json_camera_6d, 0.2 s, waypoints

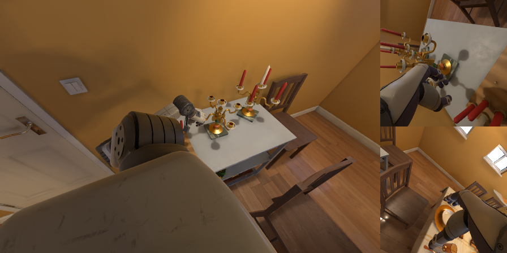R 546 364 67, 1 63 78, 90 -34 27, 96, tips 15 -12 123, 21 106 124, 4 106 125, -13 107 122, -28 104 102. L 23 -16 800, -24 30 92, -97 -4 -24, 25, tips 15 -27 124, 23 -66 125, 6 -67 125, -10 -40 65, -21 -39 59. Base. Head 66 50. Camera 1601, 0 -64 -77
{"right": {"position": [0.546, 0.364, 0.067], "rotation": [-0.432, -0.699, 0.570, 0.902, -0.341, 0.266], "gripper": 0.096, "thumb": [0.015, -0.012, 0.123], "index": [0.021, 0.106, 0.124], "middle": [0.004, 0.106, 0.125], "ring": [-0.013, 0.107, 0.122], "little": [-0.028, 0.104, 0.102]}, "left": {"position": [0.023, -0.016, 0.800], "rotation": [0.035, 0.954, -0.299, -0.969, -0.041, -0.243], "gripper": 0.025, "thumb": [0.015, -0.027, 0.124], "index": [0.023, -0.066, 0.125], "middle": [0.006, -0.067, 0.125], "ring": [-0.010, -0.040, 0.065], "little": [-0.021, -0.039, 0.059]}, "base": [0.000, 0.000, 0.000], "head": [1.159, 0.873]}

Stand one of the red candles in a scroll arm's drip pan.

{"right": {"position": [0.546, 0.364, 0.067], "rotation": [-0.433, -0.699, 0.570, 0.902, -0.341, 0.267], "gripper": 0.096, "thumb": [0.015, -0.012, 0.123], "index": [0.021, 0.106, 0.124], "middle": [0.004, 0.106, 0.125], "ring": [-0.013, 0.107, 0.122], "little": [-0.028, 0.104, 0.102]}, "left": {"position": [0.010, -0.012, 0.799], "rotation": [0.140, 0.974, -0.179, -0.931, 0.068, -0.359], "gripper": 0.028, "thumb": [0.015, -0.025, 0.125], "index": [0.024, -0.068, 0.125], "middle": [0.006, -0.068, 0.126], "ring": [-0.010, -0.041, 0.067], "little": [-0.021, -0.039, 0.060]}, "base": [0.000, 0.000, 0.000], "head": [1.157, 0.872]}
